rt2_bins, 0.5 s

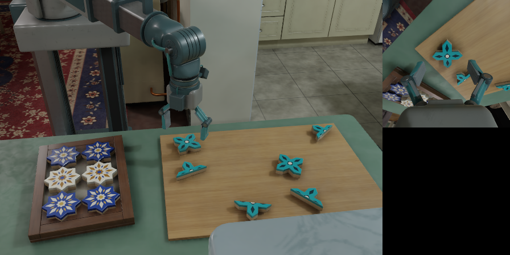R 587 350 60, 0 -1 -100, 54 84 -1, 91. Camera 1363 269 637, -80 10 -59, 13 99 0

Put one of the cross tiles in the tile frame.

0 128 128 118 128 128 128 14
